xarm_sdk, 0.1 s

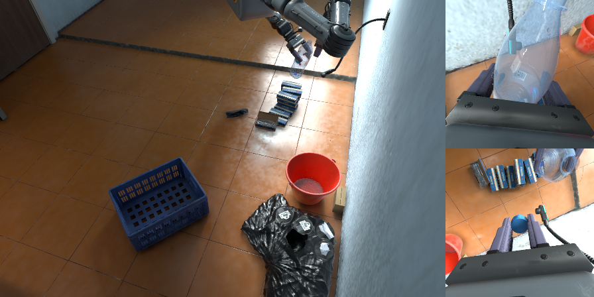R 307 -211 528, 3 29 -96, 70 68 23, 30. L 338 -40 399, 43 -69 -58, -89 -43 -13, 79. Base. Camera -508 -1488 1398, 14 66 -74, 96 -26 -5
right.set_servo_cartesian([307.2, -211.5, 527.6, 166.3, -10.4, 136.7])
right.set_gripper_position(271)
left.set_servo_cartesian([338.0, -39.6, 398.7, -167.0, -53.3, -74.6])
left.set_gripper_position(717)
base.move(0.0, 0.0, 0.0)

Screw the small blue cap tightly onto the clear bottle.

right.set_servo_cartesian([317.4, -173.1, 549.8, 164.8, -10.6, 144.2])
right.set_gripper_position(0)
left.set_servo_cartesian([338.4, -39.3, 399.0, -167.0, -53.3, -74.6])
left.set_gripper_position(680)
